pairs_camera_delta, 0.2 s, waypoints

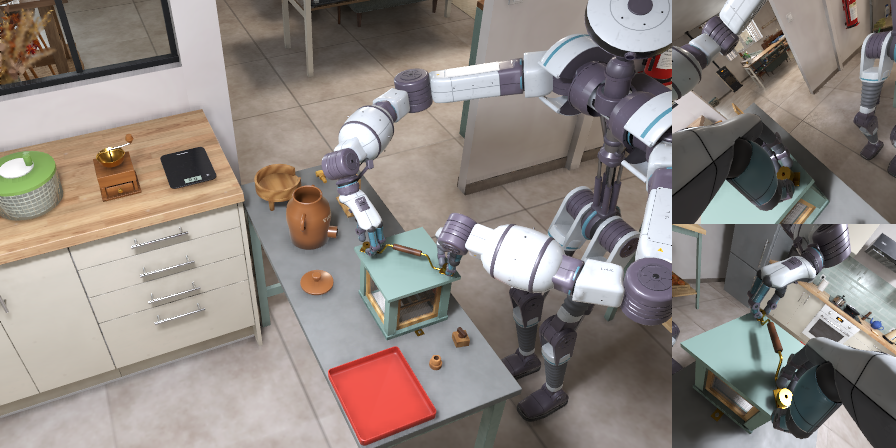R 93 54 1884, 2 73 68, 50 58 -64, 33, tips 21 31 153, 34 84 154, 9 85 154. L 318 117 1807, 2 76 65, 9 65 -76, 18, tips 21 -38 153, 34 -75 154, 9 -77 154. Base. Camera 1514, -1 -75 -66

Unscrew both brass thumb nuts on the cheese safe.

R: position x=-1 y=+3 z=-1 rotation rx=-0.8 ry=+15.5 rz=+14.1 grip=+1 thumb thumb_x=+0 thumb_y=-1 thumb_z=+0 index index_x=-1 index_y=+2 index_z=+0 middle middle_x=+0 middle_y=+0 middle_z=+0 | L: position x=-2 y=+1 z=-1 rotation rx=+0.1 ry=-16.1 rz=-12.8 grip=-15 thumb thumb_x=+2 thumb_y=-22 thumb_z=-7 index index_x=-2 index_y=+8 index_z=-3 middle middle_x=-1 middle_y=+10 middle_z=-4 | base forward=+0 left=+0 turn_left=+0.0
